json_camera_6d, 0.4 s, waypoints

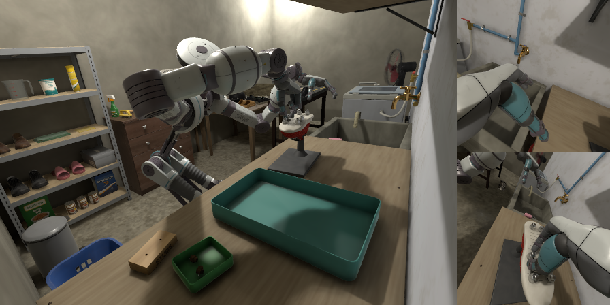R 254 -158 989, 10 93 36, 81 -28 51, 10, tips 21 36 153, 23 79 154, 9 55 92. L 532 -323 1339, 6 90 -43, -99 10 6, 119, tips 21 13 152, 30 -130 154, 6 -130 154. Camera 467, -8 -92 -37
{"right": {"position": [0.254, -0.158, 0.989], "rotation": [-0.574, -0.248, 0.780, 0.813, -0.283, 0.509], "gripper": 0.010, "thumb": [0.021, 0.036, 0.153], "index": [0.023, 0.079, 0.154], "middle": [0.009, 0.055, 0.092]}, "left": {"position": [0.532, -0.323, 1.339], "rotation": [-0.100, -0.421, -0.902, -0.993, 0.100, 0.063], "gripper": 0.119, "thumb": [0.021, 0.013, 0.152], "index": [0.030, -0.130, 0.154], "middle": [0.006, -0.130, 0.154]}}

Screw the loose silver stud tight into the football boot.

{"right": {"position": [0.254, -0.158, 0.989], "rotation": [-0.918, -0.067, 0.390, 0.385, -0.377, 0.843], "gripper": 0.007, "thumb": [0.021, 0.040, 0.153], "index": [0.023, 0.077, 0.154], "middle": [0.009, 0.055, 0.091]}, "left": {"position": [0.533, -0.323, 1.339], "rotation": [-0.100, -0.421, -0.902, -0.993, 0.099, 0.064], "gripper": 0.119, "thumb": [0.021, 0.013, 0.152], "index": [0.030, -0.130, 0.154], "middle": [0.006, -0.130, 0.154]}}
